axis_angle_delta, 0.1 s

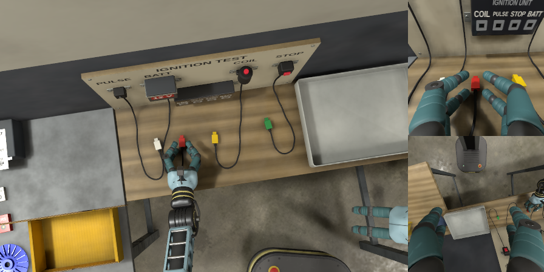R 407 64 442, 0 0 -100, 0 100 0, 112, tips 19 -66 131, 19 66 131, -19 66 131, -19 -66 131. L 562 506 33, 91 11 -41, 12 -99 0, 22, tips 19 19 131, 19 -19 131, -19 -19 131, -19 19 131. Base. Camera 433 425 1317, 13 2 -99, 7 -100 -1

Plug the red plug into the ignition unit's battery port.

right position: 0.0 0.0 0.0; rotation: -0.45 0.89 0.03 0.1
left position: 0.4 0.1 -0.6; rotation: 0.43 0.65 0.63 0.2; gripper: 2.2; thumb: 0.0 0.0 0.0; index: 0.0 0.0 -0.1; middle: 0.0 0.0 -0.1; ring: 0.0 0.0 0.0
base: 0.0 0.0 0.0
